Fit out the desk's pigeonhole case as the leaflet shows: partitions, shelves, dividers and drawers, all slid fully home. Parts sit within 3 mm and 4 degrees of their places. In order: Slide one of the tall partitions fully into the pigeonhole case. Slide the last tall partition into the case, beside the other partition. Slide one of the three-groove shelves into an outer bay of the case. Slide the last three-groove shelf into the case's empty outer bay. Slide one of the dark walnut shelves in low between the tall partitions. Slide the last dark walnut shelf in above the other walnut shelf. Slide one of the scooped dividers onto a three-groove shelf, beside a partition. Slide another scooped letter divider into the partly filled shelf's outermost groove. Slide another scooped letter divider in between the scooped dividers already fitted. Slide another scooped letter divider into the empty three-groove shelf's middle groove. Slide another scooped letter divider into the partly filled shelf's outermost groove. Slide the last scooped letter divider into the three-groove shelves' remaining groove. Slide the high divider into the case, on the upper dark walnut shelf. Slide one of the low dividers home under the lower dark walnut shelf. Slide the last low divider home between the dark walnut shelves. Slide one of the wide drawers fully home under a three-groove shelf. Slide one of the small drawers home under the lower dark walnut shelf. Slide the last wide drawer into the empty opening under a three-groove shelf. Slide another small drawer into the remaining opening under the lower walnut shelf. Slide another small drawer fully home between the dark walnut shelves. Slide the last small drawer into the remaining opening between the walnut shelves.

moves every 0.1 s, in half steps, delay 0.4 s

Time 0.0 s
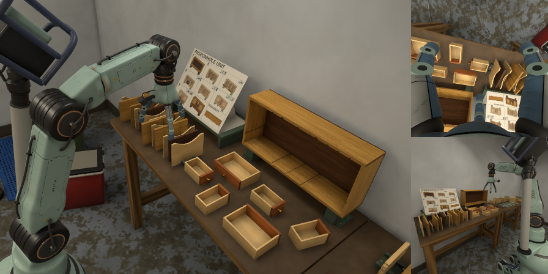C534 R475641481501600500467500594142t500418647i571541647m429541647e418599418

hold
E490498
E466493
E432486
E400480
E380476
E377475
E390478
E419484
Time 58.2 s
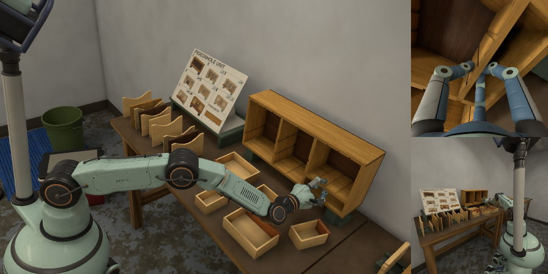C534 R621697471584496554504600503006t500483646i507505644m495505644e491659444

Rt500508497i498495499m503495498
Rt500499500i501500500m499500500
Rt500497500i503501500m497501500
Rt500495500i505502500m495502500
Rt500492499i510505501m486506500
Rt500494500i511505502m483506501
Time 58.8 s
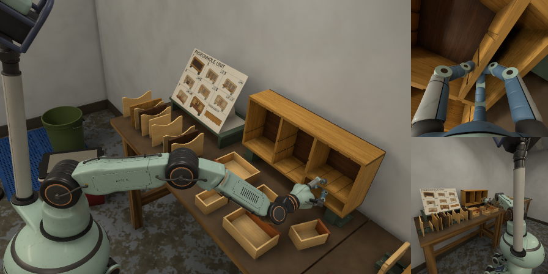C534 R621697471584496554503600503007t500483647i508506644m495506645e491659443

Rt500499500i508504502m489504502
R496500499m496501501
R478500485t500502500m500500501
R456500470m499500500
R435494469495494496500t500504498i495497498m505497498
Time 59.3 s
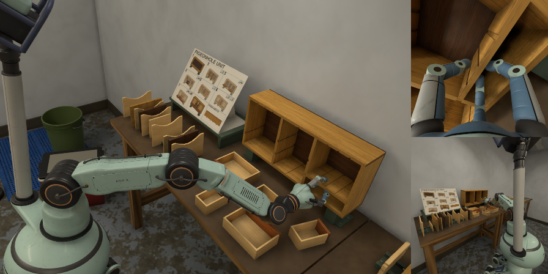C534 R621697471584495554504600503030t500474646i518511645m481511645e491659444

R423490477489486489500t500501500i501500500m501500500
R432484510484478481500t500505499i495497498m506497498
R446480541480470475500t500509497i490494495m511494495
R449480555477466470500t500512495i486492493m514492493
R446482556479466471500t500496502i504503503m495502503
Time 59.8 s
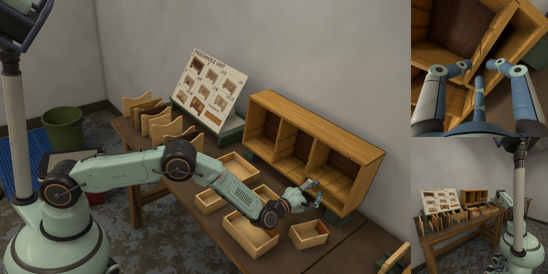C534 R610696465583495556506600500027t500478646i518511645m481511646e489650442

R442484557480466469500
R441486554480464469500
R441488554482464469500
R440488556482466468500t500499500
R438490556482466468500i501500500
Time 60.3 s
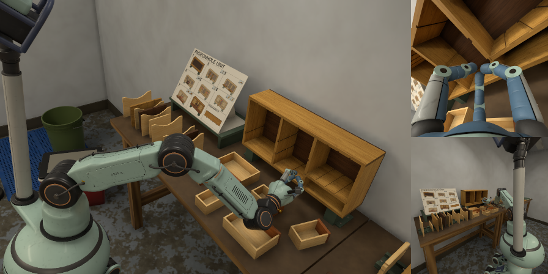C534 R593691477563490577532594487014t500483645i512507643m488507644e487644441

R436490555484464468500m500501500
R439492554485464466500
R439494554485466466500
R439496554485466466500
R439496554487466467500
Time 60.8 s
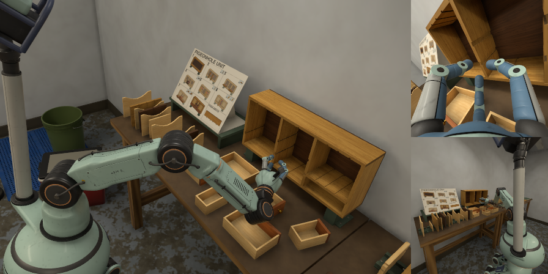C534 R576688493533491594562577486028t500478647i519511647m481511647e486643443

R441498552487466467500
R442498551488466465500
R439498552489464466500
R440498550489464468500
R440498550489466468500
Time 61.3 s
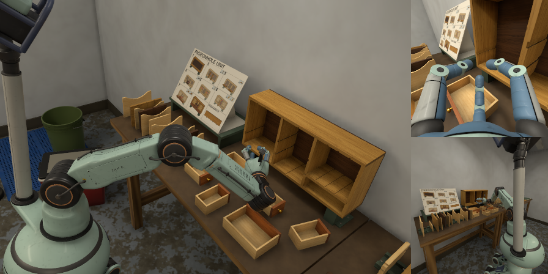C534 R558687508500499600585552501029t500478647i519511647m481511647e485641448

R439496552489466468500
R440496550489466468500
R438498549489464466500
R438496549489464466500
R441496548489466468500
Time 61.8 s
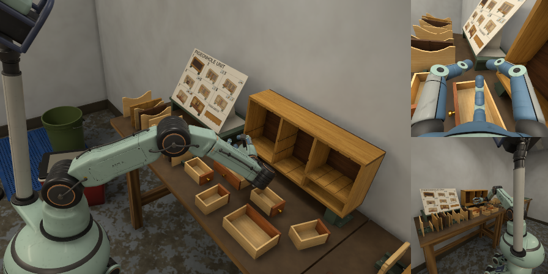C534 R541687521470515594593525526029t500478647i519511647m481511647e483638456

R441494548491466469500
R441494548491464469500
R441496548491464469500
R440494550491466469500
R438494549491466467500
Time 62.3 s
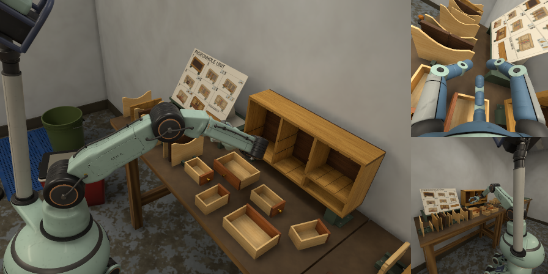C534 R523687535449537578584500554029t500478647i519511647m481511647e477632467

R441494548491466467500
R441496548491464467500
R441498548491464467500
R441496548492464469500
R442496546492466469500
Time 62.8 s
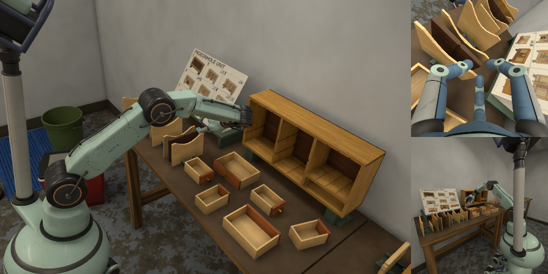C534 R507686548442560555559483579029t500478647i519511647m481511647e468625477

R442498546493466467500
R440500545493464467500
R440502544493464467500
R440504544494464470500
R441502542494464470500
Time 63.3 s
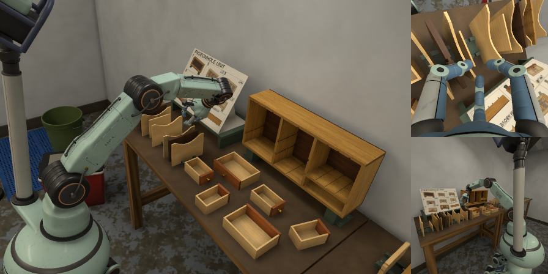C534 R491686560449580531523478595029t500478647i519511647m481511647e457620488

R439504541495464468500
R437504540494464470500
R439502541494464470500
R439502541497462469500
R443500538498464471500
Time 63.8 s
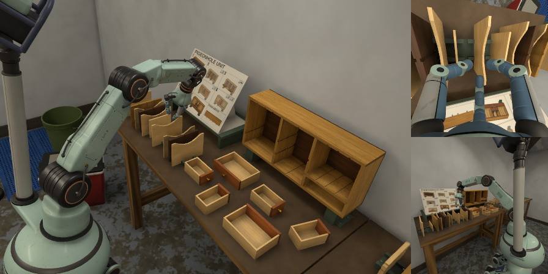C534 R475687572469594511482483597029t500478647i519511647m481511647e444616496

R453498529498472478500
R466498521498480482500
R482500513499490491500
hold
R500500500
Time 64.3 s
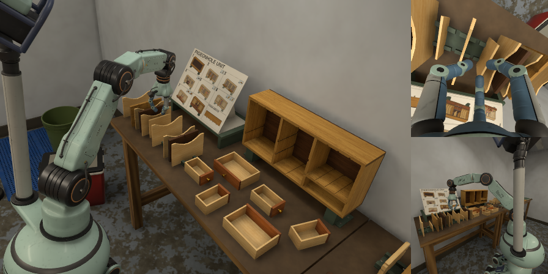C534 R460688583494600501447496585029t500478647i519511647m481511647e430613502

hold
hold
B500503500
B501509500
B503516500
B504521500
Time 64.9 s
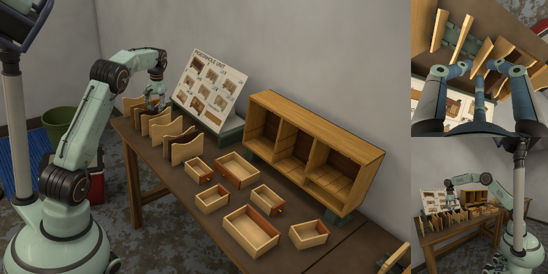C534 R456688585500600500442500581029t500478647i519511647m481511647e426613504

B504526500
B505530500
B506532500
B506534500
B506534500
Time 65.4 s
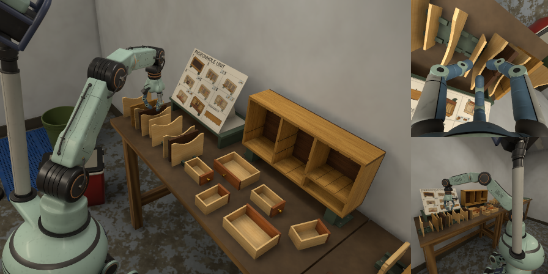C534 R453688590500600500442500581029t500478647i519511647m481511647e423613509

B505533500
B505530500
B504527500
B504523500
B503517500
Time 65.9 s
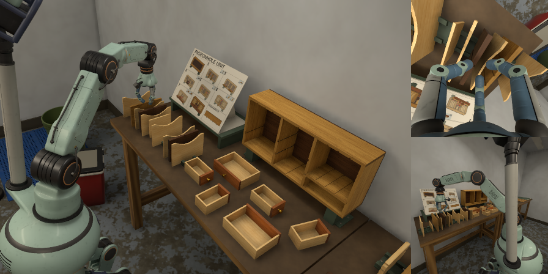C534 R442688604500600500442500581029t500478647i519511647m481511647e412613523

B502511500
hold
hold
hold
hold
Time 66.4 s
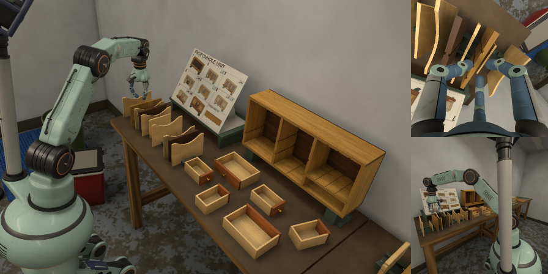C534 R433688616500600500442500581029t500478647i519511647m481511647e403613535

hold
R501524503
R504546501501498498500
R504552501
R501542503
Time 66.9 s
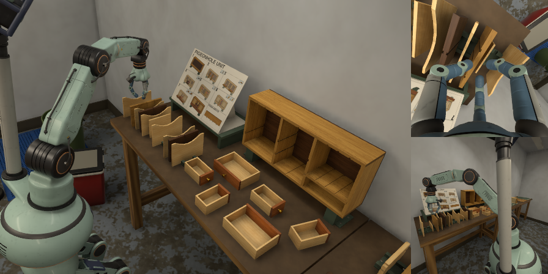C534 R433688616500600500442500581029t500478647i519511647m481511647e403613535

R500536500
R500532500
R500520500
hold
hold
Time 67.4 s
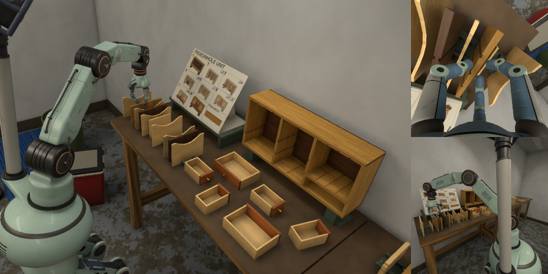C534 R433698617501600500441500581029t500478647i519511647m481511647e403615537

hold
Rt500505500i495497500m505497500
hold
Rt500505500i495497500m505497500
Rt500505500i495497500m505497500
Rt500501500i495497500m505497500
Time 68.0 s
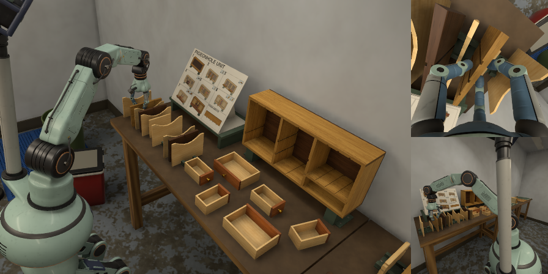C534 R433702617501600500441500581029t500478647i519511647m481511647e404616538

Ri500500499m506496499
Rt500500499i501500499m506496499
Rt500508497i493495496m506496496
Rt500517492i482489490m515490489
Rt500524488i474485483m522485482
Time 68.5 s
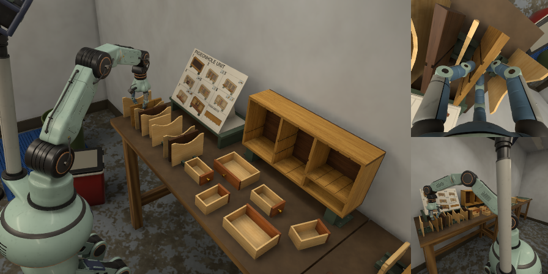C534 R433702617501600500441500581016t500483647i513508648m487508648e404616538

R500494500t500525486i478484483m521483482
R500482500i482484485m519483484
R498466499
R496452499t500523487m518483484
R495430496
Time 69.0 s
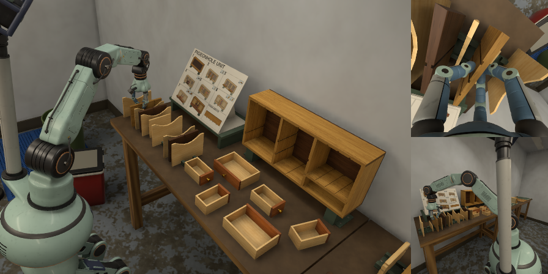C534 R433702617501600500441500581006t500484647i506507644m494507645e404616538

R490410492i483483485m518482484
R486392491
R483384487500504504500
R487406489502512511500t500524486i484482485m517482484
R497452492502524522500
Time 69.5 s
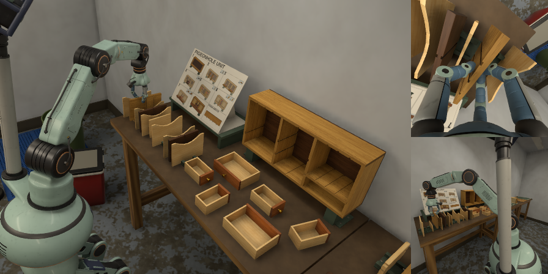C534 R432691616501600500441500581006t500484647i505506644m494506645e403613536

R502484494503534531500m516481485
R506492496504536534500t500523487i479485483m522485482
R506490496504536534500
R505490498502536533500
R505488498502536533500
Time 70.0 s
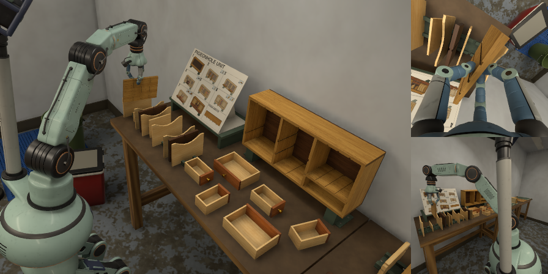C534 R429667613492600502450494586005t500484647i506506644m494506645e402609531

R507486498502534535500
R508484497502534535500
R510484495500534534500
R511484494497534535500
R513486494497534535500
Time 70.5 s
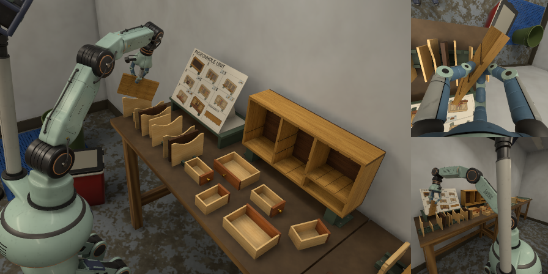C534 R429664613464592513486481597006t500484647i505506644m495506645e409610529

R515488493497532535500
R517488489497532535500
R522490487495534535500
R525490484493534534500
R531494482493534534500
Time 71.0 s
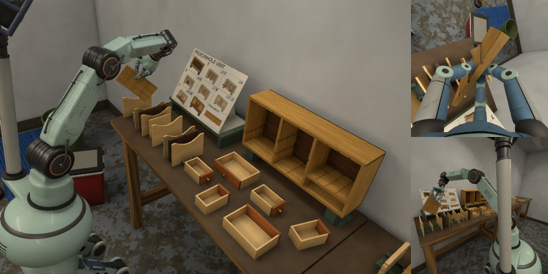C534 R431660612442576529525483595005t500484647i505506644m495506645e415610525

R533498481493534534500
R537500476493532534500
R541504471493532536500
R546508468493534536500
R550510464493534534500
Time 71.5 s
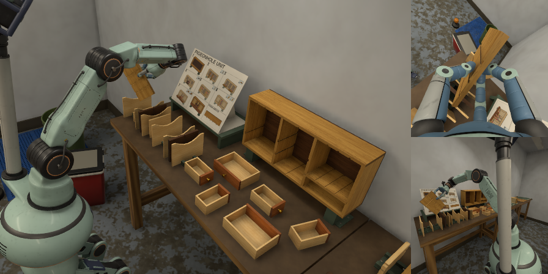C534 R437657609432557546557501582005t500484647i505506644m495506645e419609519

R552514458494534532500
R557518453494534532500
R561520446496534533500
R563522443498534533500
R564524439500536534500
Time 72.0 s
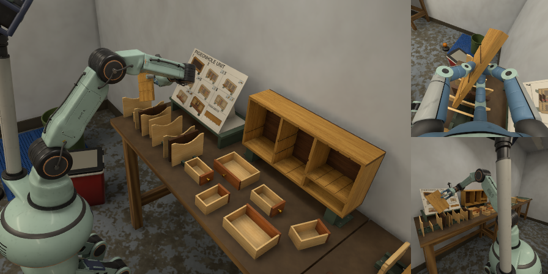C534 R450658601434537565575528559006t500484647i505506644m495506645e423607512

R566526435500536532500
R567528431502536533500
R566528429505536532500
R564530428508536531500
R565530426510536530500
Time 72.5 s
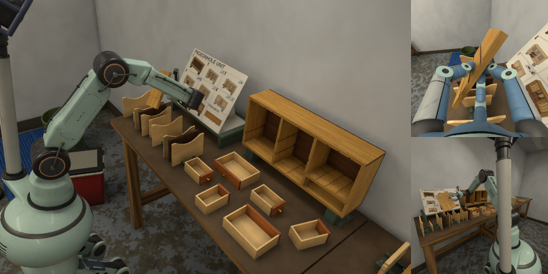C534 R467663587450520584577555532006t500484647i505506644m495506645e428607504

R567530427510536530500
R566528429511536528500
R564530428513538528500
R564530428513540527500
R564532428514540525500
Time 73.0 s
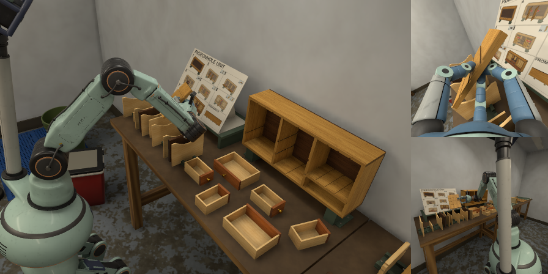C534 R486670567479504598565575511006t500484647i505506644m495507644e436610495

R566532429512540524500m521484482
R566534429512540524500
R566534429513540522500
R567538427514542525500
R567538427514542525500
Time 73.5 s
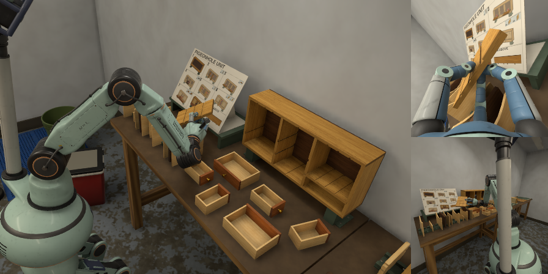C534 R505678547516491598545589501006t500484647i505506644m495507644e443615488

R565540426513542522500
R561540425513542522500
R558538432513540522500
R558534443512534520500
R554524471510524512500
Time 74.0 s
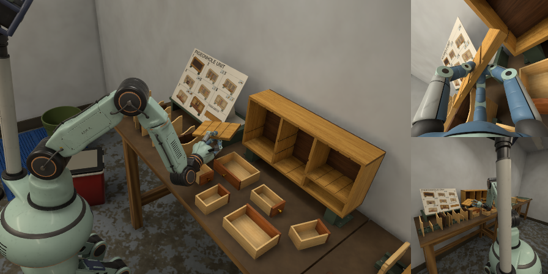C534 R525688526554487583523597500006t500484647i505506644m495507644e449620482

R546512503504512506500
R533502519501504503500
R514498514
hold
hold
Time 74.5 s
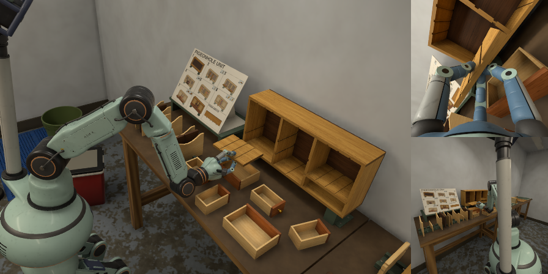C534 R542698508579491560506600506006t500484647i505506644m495507644e453626480

hold
hold
R501498503501500498500
hold
hold
R500500500
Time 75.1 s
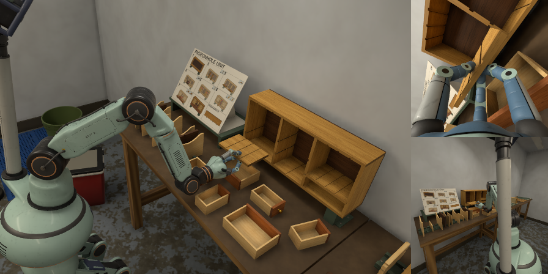C534 R546698511580492559505600507006t500484647i505506644m495507644e454627482

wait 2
R505498504500502500500
R510496508
R511494511499502502500
R513494511499504502500
R511494511
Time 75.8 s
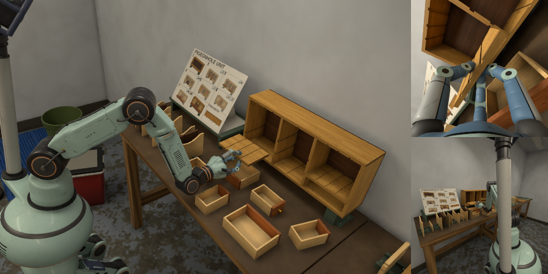C534 R546698511581491559506600507006t500484647i505506644m495507644e454628482

R510496508500502500500
R509496505
R505498504500502500500
R501500503
hold
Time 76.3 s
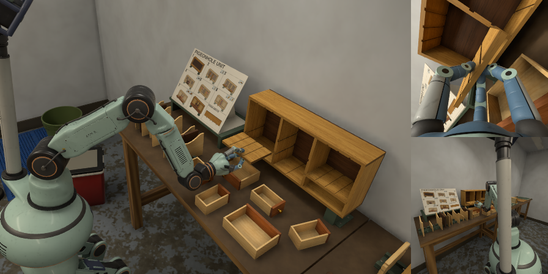C534 R549697514582493557505600506006t500484647i505506644m495507644e453627484

R500498500
hold
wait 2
R507500505
R512500509
R514500509
